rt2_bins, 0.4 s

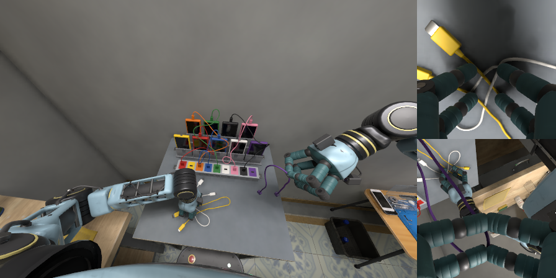R 296 -159 311, -35 71 -61, -89 -4 46, 0, tips 19 -4 106, 19 5 107, -19 6 109, -19 -5 108. L 291 97 19, -1 0 -100, 98 -20 -1, 19, tips 19 18 131, 19 -18 131, -19 -18 132, -19 18 131. Base. Camera 130 9 624, 66 8 -74, 13 -99 0

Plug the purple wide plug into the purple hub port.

0 99 156 120 123 166 161 255 128 128 128 128 128 128 128 128 128 128 128 128 128 128 128 128 128 128 211 128 128 128 128 128 128 128 128 128 128 128 128 128 128 128
